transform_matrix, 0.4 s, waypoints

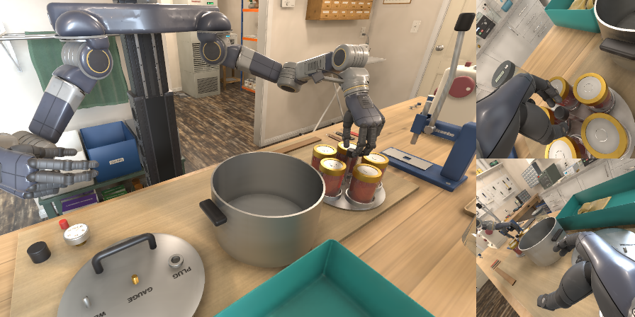R 456 -301 204, -25 91 -34, 96 27 0, 80, tips 15 -1 124, 24 94 125, 6 95 125, -10 40 66, -21 39 60. L 639 306 137, -1 1 -100, -94 34 1, 34, tips 15 -22 124, 24 -71 125, 6 -71 125, -10 -40 66, -22 -39 59. Base. Camera 966 -279 450, -72 48 -50, 55 83 0
right matrix: -0.094 0.964 -0.250 0.456 0.326 0.267 0.907 -0.301 0.941 0.004 -0.339 0.204; gripper: 0.080; thumb: 0.015 -0.001 0.124; index: 0.024 0.094 0.125; middle: 0.006 0.095 0.125; ring: -0.010 0.040 0.066; little: -0.021 0.039 0.060
left matrix: -0.338 -0.941 -0.010 0.639 -0.941 0.338 0.008 0.306 -0.004 0.012 -1.000 0.137; gripper: 0.034; thumb: 0.015 -0.022 0.124; index: 0.024 -0.071 0.125; middle: 0.006 -0.071 0.125; ring: -0.010 -0.040 0.066; little: -0.022 -0.039 0.059
base: 0.000 0.000 0.000

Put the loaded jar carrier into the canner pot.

right middle: 0.006 0.094 0.125; little: -0.022 0.040 0.059
left matrix: -0.338 -0.941 -0.006 0.640 -0.941 0.338 0.000 0.306 0.003 0.006 -1.000 0.115; gripper: 0.010; thumb: 0.015 -0.034 0.124; index: 0.024 -0.060 0.125; middle: 0.006 -0.059 0.125; little: -0.021 -0.039 0.060
